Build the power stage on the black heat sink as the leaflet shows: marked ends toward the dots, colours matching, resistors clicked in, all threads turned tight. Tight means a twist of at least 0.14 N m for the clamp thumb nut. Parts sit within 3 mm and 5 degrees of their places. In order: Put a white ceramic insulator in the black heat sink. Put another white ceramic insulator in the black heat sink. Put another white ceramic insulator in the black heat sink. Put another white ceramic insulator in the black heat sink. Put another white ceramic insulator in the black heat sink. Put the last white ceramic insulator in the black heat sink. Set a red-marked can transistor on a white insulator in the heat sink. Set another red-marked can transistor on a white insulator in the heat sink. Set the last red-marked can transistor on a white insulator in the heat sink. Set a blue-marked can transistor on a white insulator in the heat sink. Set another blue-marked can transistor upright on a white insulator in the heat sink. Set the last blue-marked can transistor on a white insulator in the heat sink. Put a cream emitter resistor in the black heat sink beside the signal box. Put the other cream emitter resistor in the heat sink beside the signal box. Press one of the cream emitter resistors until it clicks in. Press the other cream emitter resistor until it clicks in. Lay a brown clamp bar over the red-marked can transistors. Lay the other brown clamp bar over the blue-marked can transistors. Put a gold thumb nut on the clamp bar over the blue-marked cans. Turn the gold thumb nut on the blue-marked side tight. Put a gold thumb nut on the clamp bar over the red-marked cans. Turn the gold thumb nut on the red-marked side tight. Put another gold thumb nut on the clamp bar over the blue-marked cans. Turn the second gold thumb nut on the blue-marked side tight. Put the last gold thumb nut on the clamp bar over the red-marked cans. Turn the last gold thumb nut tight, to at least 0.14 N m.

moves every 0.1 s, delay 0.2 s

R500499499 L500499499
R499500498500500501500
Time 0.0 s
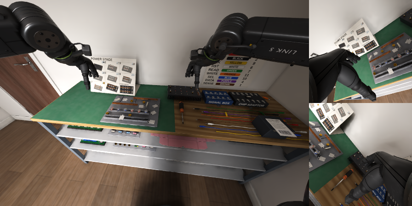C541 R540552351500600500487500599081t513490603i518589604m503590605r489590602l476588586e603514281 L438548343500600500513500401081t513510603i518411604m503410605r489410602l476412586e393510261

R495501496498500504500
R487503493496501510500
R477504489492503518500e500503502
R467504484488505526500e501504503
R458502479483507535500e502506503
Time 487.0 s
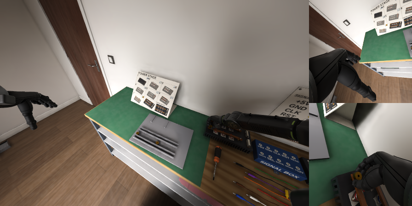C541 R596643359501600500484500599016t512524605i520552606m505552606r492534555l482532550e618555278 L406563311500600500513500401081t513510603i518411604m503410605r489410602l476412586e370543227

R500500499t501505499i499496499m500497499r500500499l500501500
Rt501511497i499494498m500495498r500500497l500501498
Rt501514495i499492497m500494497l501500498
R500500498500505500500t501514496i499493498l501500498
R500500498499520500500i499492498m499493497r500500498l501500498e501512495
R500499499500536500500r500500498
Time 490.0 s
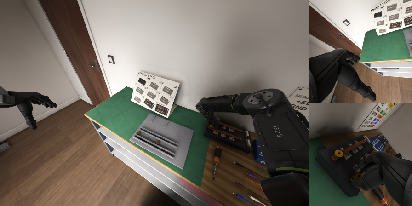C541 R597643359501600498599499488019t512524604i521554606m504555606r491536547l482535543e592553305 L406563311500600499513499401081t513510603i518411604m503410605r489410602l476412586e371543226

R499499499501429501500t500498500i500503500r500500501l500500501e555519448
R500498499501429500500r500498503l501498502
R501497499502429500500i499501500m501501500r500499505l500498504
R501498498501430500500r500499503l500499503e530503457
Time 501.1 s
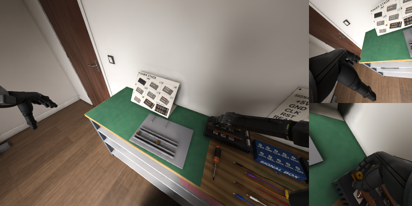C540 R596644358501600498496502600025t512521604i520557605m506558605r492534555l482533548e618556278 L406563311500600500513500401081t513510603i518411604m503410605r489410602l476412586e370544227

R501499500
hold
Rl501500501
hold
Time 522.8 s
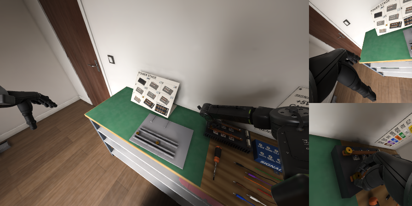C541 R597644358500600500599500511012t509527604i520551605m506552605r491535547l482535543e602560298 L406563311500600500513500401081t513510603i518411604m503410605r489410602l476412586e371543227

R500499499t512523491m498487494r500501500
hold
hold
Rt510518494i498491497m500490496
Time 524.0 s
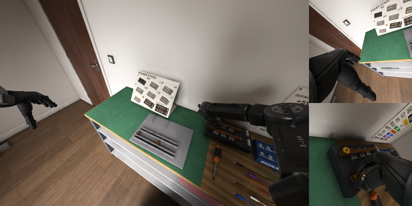C541 R596643358500600500600500504020t508523604i520555605m505556606r491536547l482535543e600559299 L406563311500600500513500401081t513510603i518411604m503410605r489410602l476412586e371543226

Rm500503500r500499504l501498505
hold
Rt501500500r500500502l500500502
R500498499r500500502l500500501
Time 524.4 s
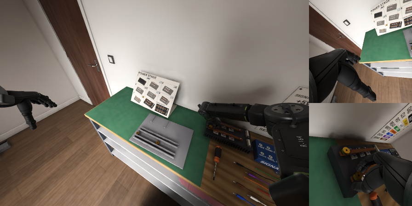C541 R596643358500600500600500504032t512517605i520561605m505562605r491534552l482533548e600559299 L406563311500600500513500401081t513510603i518411604m503410605r489410602l476412586e371543227

R500494499l500500501
R499490499r500500502e500492500
R495488500500497500500r500500502e498486502
R489488501500493500500l501500501
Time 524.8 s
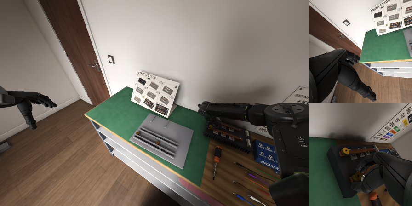C541 R596642358500600500600500504032t512517605i520561605m505562605r491534554l482533549e601558299 L406563311500600500513500401081t513510603i518411604m503410605r489410602l476412586e371543226

R479490504500488500500
R471494505500483500500
R465497506500479500500
R462498507500477500500
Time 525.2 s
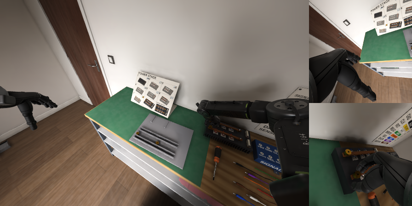C541 R591639360500600500599500516032t512517605i520561605m505562605r492534556l482533550e599555300 L406564311500600500513500401081t513510603i518411604m503410605r489410602l476412586e371543226

R461499508500477500500e488496509
R461499508500477500500
R461499507500477500500
R461499507500476501500
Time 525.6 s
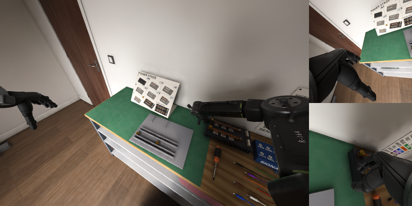C541 R578639363501600500591500542032t512517605i520561605m505562605r492534556l482533550e596554303 L406563311500600500513500401081t513510603i518411604m503410605r489410602l476412586e371543226

R460500507500476501500
R461500507500476501500
R461500507501476500500
R461499507501476500500
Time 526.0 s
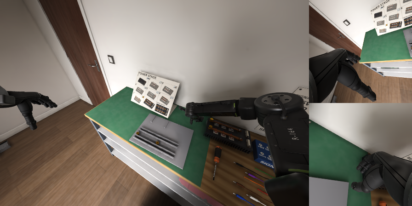C541 R564639365500600499576500565032t512517605i520561605m505562605r492534556l482533550e592554305 L406563311500600500513500401081t513510603i518411604m503410605r489410602l476412586e371543226

R460499507500477500500
R461499508500477501500
R461499507500476501500
R461499507500476501500
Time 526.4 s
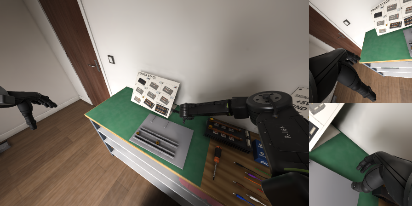C541 R551639368501600500555500583032t512517605i520561605m505562605r492534556l482533550e588554308 L406563311500600500513500401081t513510603i518411604m503410605r489410602l476412586e371543226

R461500505500476500500
R461500503500477500500
R461499500501477500500
R461499498501476501500
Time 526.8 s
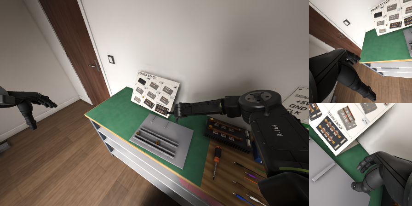C541 R537639371501600499530500595032t512517605i520561605m505562605r492534556l482533550e583555310 L406563311500600500513500401081t513510603i518411604m503410605r489410602l476412586e371543226

R462499495500476501500
R462499493500476501500e485498506
R462499491500477500500
R461499490500477500500
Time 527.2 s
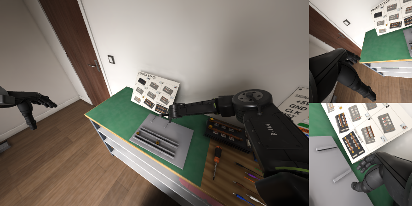C541 R524639370500600500502500600032t512517605i520561605m505562605r492534556l482533550e579555312 L406563311500600500513500401081t513510603i518411604m503410605r489410602l476412586e371543226

R461500489500476500500
R461500488500476501500
R462500488500476501500e482497505
R462499488500476501500e478496506
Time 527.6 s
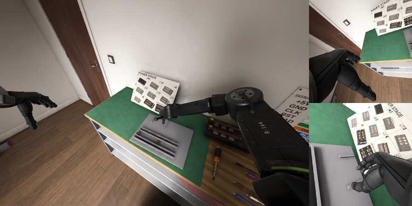C541 R510639367501600500475500597032t512517605i520561605m505562605r492534556l482533550e574555314 L406563311500600500513500401081t513510603i518411604m503410605r489410602l476412586e371543226

R462499489500477501500e479499505
R462499489500477500500e480503504
R462499489500477500500e478504504
R462499489500476500500e475502504
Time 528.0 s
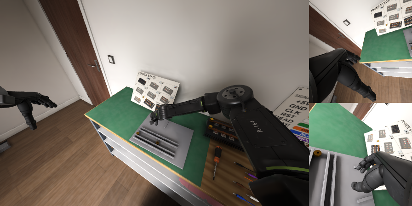C541 R497639363500600500449500586032t512517605i520561605m505562605r492534556l482533550e567554316 L406563311500600500513500401081t513510603i518411604m503410605r489410602l476412586e371543226

R462499489500476501500e476504503
R462499489500476501500e476505502
R462500489500477501500e473508502
R463503489500477501500e476515500
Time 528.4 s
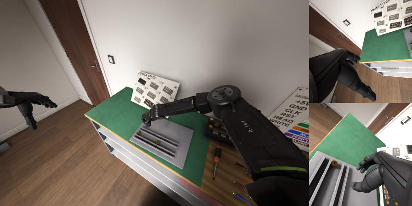C541 R484639360501600500427501569032t512517605i520561605m505562605r492534556l482533550e559556317 L406564311500600500513500401081t513510603i518411604m503410605r489410602l476412586e371543226

R466514490501479501500e478532498
R473527491501483501500e481543495
R484532494500489500500e482539494
R493528496500494500500
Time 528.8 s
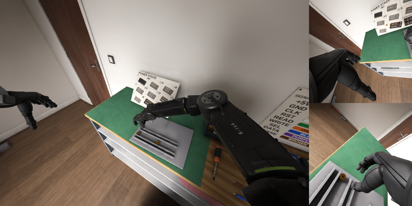C541 R472643357500600500413500549032t512517605i520561605m505562605r492534556l482533550e551564316 L406563311500600500513500401081t513510603i518411604m503410605r489410602l476412586e371543226

R498519498
R501512498
R501507498
hold
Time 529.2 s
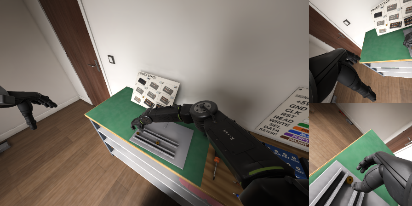C541 R470651356500600500410500544032t512517605i520561605m505562605r492534556l482533550e548571315 L406563311500600500513500401081t513510603i518411604m503410605r489410602l476412586e371543226

hold
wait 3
R502499499
R503499499
hold
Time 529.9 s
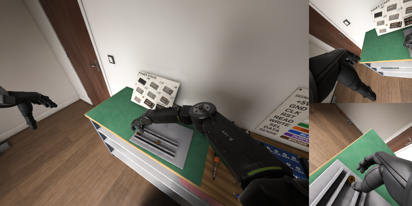C541 R469652356500600500410500544032t512517605i520561605m505562605r492534556l482533550e548572315 L406563311500600500513500401081t513510603i518411604m503410605r489410602l476412586e371543226

hold
hold
R502504497
R503509496500501500500
R503514496
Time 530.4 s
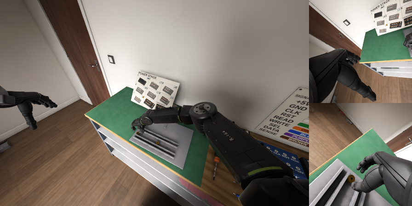C541 R470652356500600500410500544032t512517605i520561605m505562605r492534556l482533550e548572315 L406563311500600500513500401081t513510603i518411604m503410605r489410602l476412586e371543226

R502515497
R501512498
R501508499
hold
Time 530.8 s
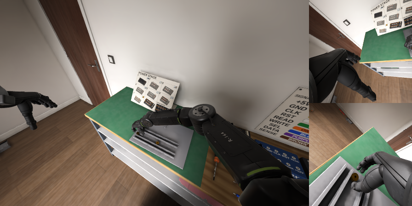C541 R470657355500600500411500545032t512517605i520561605m505562605r492534556l482533550e547575314 L406563311500600500513500401081t513510603i518411604m503410605r489410602l476412586e371543226

hold
hold
hold
Rt500505500i500495500m500495500
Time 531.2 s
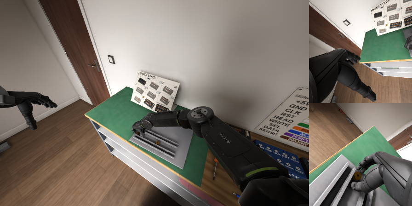C541 R470659355500600500411500545032t512517605i520561605m505562605r492534556l482533550e547576313 L406563311500600500513500401081t513510603i518411604m503410605r489410602l476412586e371543226

hold
Rt500505500i500495500m500494500
Rt500505500i500494500m500494500
Rt500504500i500495500m500494500
Rt500504500i500494500m500494500
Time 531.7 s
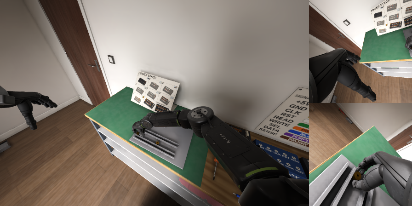C541 R470659355500600500411500545020t512523605i520555606m505555606r492534556l482533550e547576313 L406563311500600500513500401081t513510603i518411604m503410605r489410602l476412586e371543226

Rt501500500i500499500m500494500
Rt500502499i500498499m500499499
Rt501509497i499496498m500498498r500500499l500500499
Rt501515496i499493498m500496497r500500497l500500498
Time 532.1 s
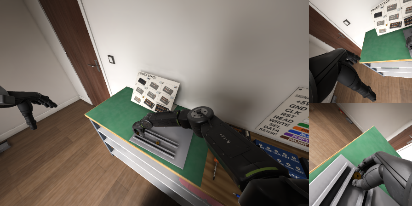C541 R470658355500600500411500545016t513523605i520552606m505550606r492534556l482533550e547576313 L406563311500600500513500401081t513510603i518411604m503410605r489410602l476412586e371543226

Rt501517495i499492498m500494497
Rm500493497l500500498
Rt501514496i498491497r500500498l501500498
Rt502514496r500500498
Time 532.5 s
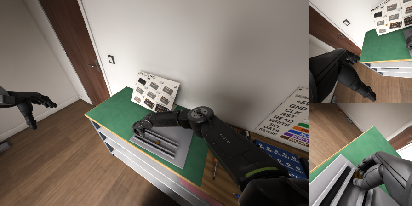C541 R470659355500600500411500545013t512526604i521552606m505551605r492534553l482533548e547576313 L406563311500600500513500401081t513510603i518411604m503410605r489410602l476412586e371543226

Rr500500498l501500498
hold
Rr500500498l500500498
hold
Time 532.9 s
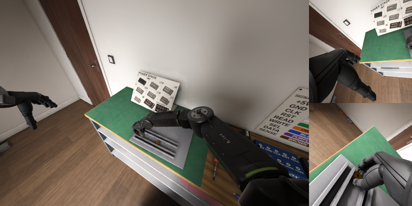C541 R470659355500600500411500545013t512526604i520552605m506550605r492534550l483533545e547576313 L406563311500600500513500401081t513510603i518411604m503410605r489410602l476412586e371543226

hold
R501494498r500501498l500501499
R501489498
R501480499
R502472499
R507461498500501500500r500501499l500501499e515470507
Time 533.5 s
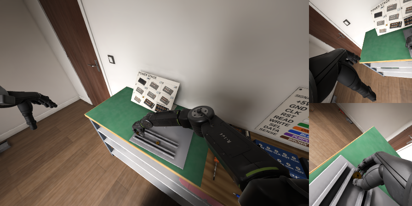C541 R470656355500600500411500545013t512526604i520552605m506550605r492534548l482534544e548574314 L406563311500600500513500401081t513510603i518411604m503410605r489410602l476412586e371543226

R515454498500502500500e523463507
R532459498500505500500e534463505
R548470498500508500500
R561483498499511501500
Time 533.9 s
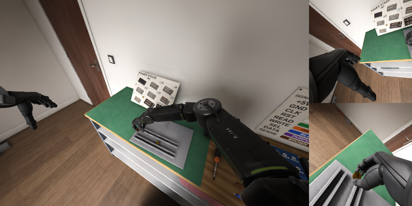C541 R473644355500600500411500546013t512526604i520552605m506550605r492535547l482535543e555563316 L406563311500600500513500401081t513510603i518411604m503410605r489410602l476412586e371543226

R567492497499512501500
R569497498499512501500
R569500497499512500500e553496483
R568500498499512500500e552496479
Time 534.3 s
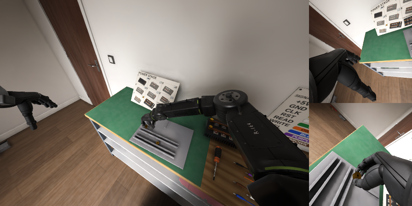C541 R492638355499600500418499557013t512526604i520552605m506550605r492535547l482535543e574558313 L406563311500600500513500401081t513510603i518411604m503410605r489410602l476412586e371543226

R568500497500512500500e550496476
R568500498500512500500
R568500498500512500500
R568500498499512500500
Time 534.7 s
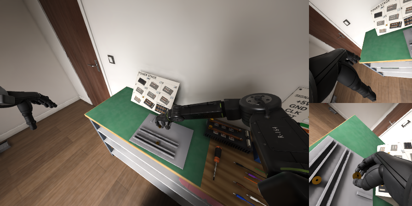C541 R515638355499600500426499568013t512526604i520552605m506550605r492535547l482535543e592557306 L406564311500600500513500401081t513510603i518411604m503410605r489410602l476412586e371543226

R568500498499512500500
R568500498499512500500e534493470
R567500498500511500500e530495470
R567499498500512500500e529501467
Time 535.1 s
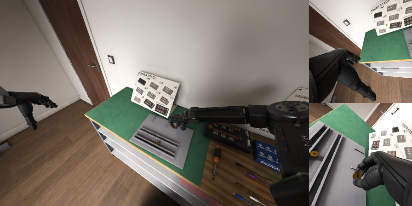C541 R538638355498600500437499578013t512526604i520552605m506550605r492535547l482535543e605556295 L406564311500600500513500401081t513510603i518411604m503410605r489410602l476412586e371544226

R567499498500512500500
R568500498500512499500
R568500498500511500500
R567500498500512500500t503515495m499494498r499501499
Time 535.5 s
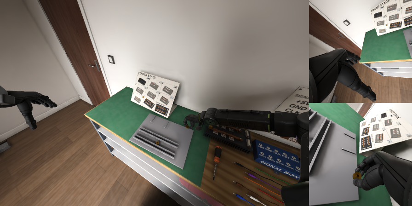C541 R560638354498600500448499585013t512526604i520552605m506550605r492535547l482535543e615556283 L406563311500600500513500401081t513510603i518411604m503410605r489410602l476412586e371543227

R567499498500512500500
R567499498500512500500
R567499498500512500500
R567499498500512500500
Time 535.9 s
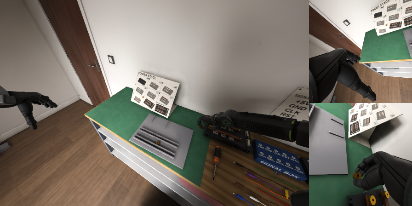C541 R583638354498600500460499592013t513526604i520552606m505550605r491536547l482535543e620556274 L406563311500600500513500401081t513510603i518411604m503410605r489410602l476412586e370543227

R567499499500512500500
R567500499500512500500
R567499499500512500500
R567499498500512499500
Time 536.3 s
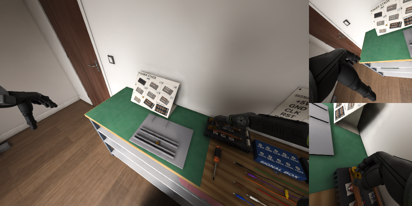C541 R606638354497600500474499596013t513526604i520552606m505550605r491536547l482535543e623557268 L406563311500600500513500401081t513510603i518411604m503410605r489410602l476412586e370543227

R567499498500512499500
R565500498500511499500
R559501498501510500500t501514496
R545504499501508500500
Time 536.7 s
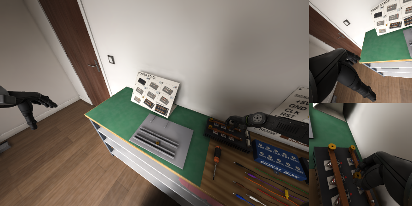C541 R629638354497600500487500599013t513526604i520552606m505550605r491536547l482535543e623559267 L406563311500600500513500401081t513510603i518411604m503410605r489410602l476412586e370543227

R530507499
R517507499500503499500
R509505499500502499500
R505502499
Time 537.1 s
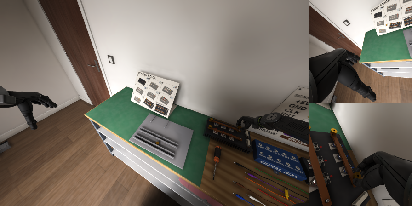C541 R643640354497600501495499600013t513526604i520552606m505550605r491536547l482535543e621562270 L406563311500600500513500401081t513510603i518411604m503410605r489410602l476412586e370543227

hold
hold
hold
hold
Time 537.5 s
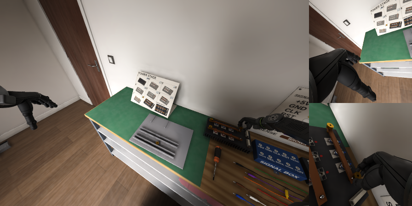C541 R645641354497600501497499600013t513526604i520552606m505550605r491536547l482535543e621563271 L406563311500600500513500401081t513510603i518411604m503410605r489410602l476412586e370543227

hold
R498499499
hold
R498499499
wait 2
Rt500514495
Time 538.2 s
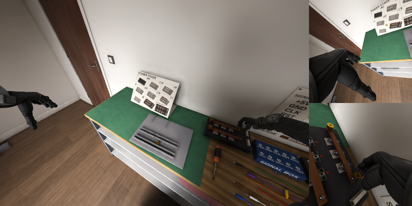C541 R645641354497600501497499600013t513526604i520552606m505550605r491536547l482535543e621563271 L406563311500600500513500401081t513510603i518411604m503410605r489410602l476412586e370543227

hold
hold
R500499499500500499500
R500499499500501498500
R500501499
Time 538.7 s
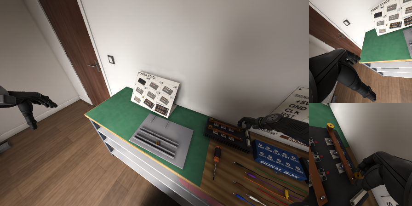C541 R645641354497600501497499600013t511526604i520552605m505550605r491536547l482535543e621563271 L406563311500600500513500401081t513510603i518411604m503410605r489410602l476412586e370543227

R499502499
R499504499500500499500
R500504499
R500503499
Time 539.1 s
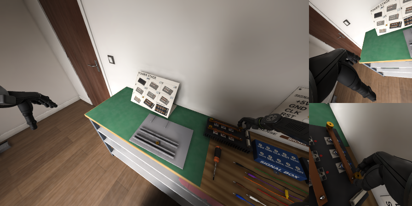C541 R645642354499600500498500600013t511526604i520552605m505550605r491536547l482535543e621563271 L406563311500600500513500401081t513510603i518411604m503410605r489410602l476412586e370543227

Rt503514496
R500500499
R500500499
hold
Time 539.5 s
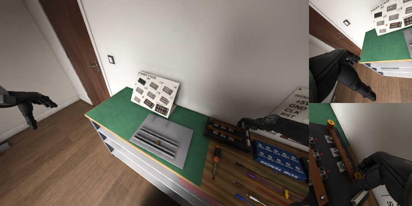C540 R645643354500600500498500600013t512526604i520551605m504550605r491536547l482535543e621563272 L406563311500600500513500401081t513510603i518411604m503410605r489410602l476412586e370543227

hold
R500500499500510500500
R500500499499521500500e501485500
R500500499500529500500
R499500499500531500500t502513496m501496498e500483506
R499500499501532500500
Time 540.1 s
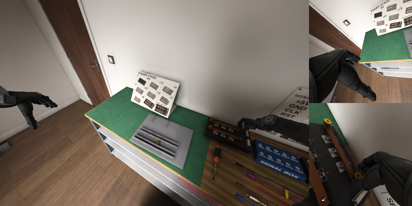C540 R645643354500600500512501599012t512526604i520551605m504550605r491536547l482535543e621560272 L406563311500600500513500401081t513510603i518411604m503410605r489410602l476412586e370543227

R499500499501534500500e499496503
R499500499501536500500
R500499499501539499500t505512496e497509504
R500499499500548499500
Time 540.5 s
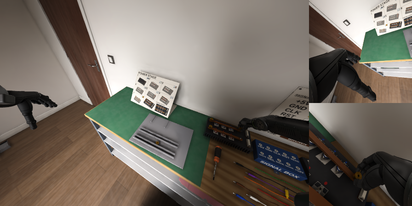C540 R645643353499600500548501588013t510526604i520551605m505551605r491536547l482535543e621556272 L406563311500600500513500401081t513510603i518411604m503410605r489410602l476412586e370543227

R500499499500558499500
R499500499500565499500
R499499499500567499500
R499500499500568499500
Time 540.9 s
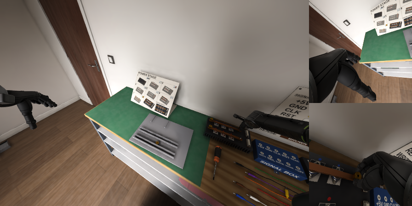C540 R645643354499600500588501548013t512525604i520551605m506550605r491536547l482535543e617559279 L406563311500600500513500401081t513510603i518411604m503410605r489410602l476412586e370543227

R498500499500563499500
R497500499500544500500
hold
R498500499499509501500t506515496i499494498
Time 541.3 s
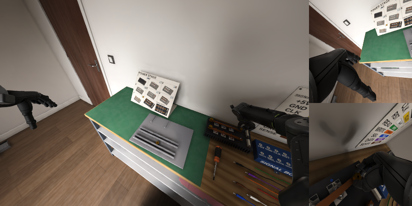C541 R646643353501600501597499476013t510524604i520550605m506550605r491536547l482535543e606566293 L406563311500600500513500401081t513510603i518411604m503410605r489410602l476412586e371543227

hold
hold
R499500499500500500500
hold
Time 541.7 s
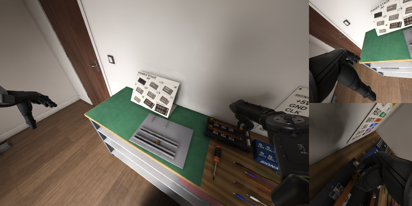C540 R645643353501600500593500463013t511525604i520551605m506550605r491536547l482535543e603567295 L406563311500600500513500401081t513510603i518411604m503410605r489410602l476412586e370543227

hold
Rt505513497
R499500499500499501500t502506499i499496499m500497499
R499500499500496501500t500500499i500501500m500501500
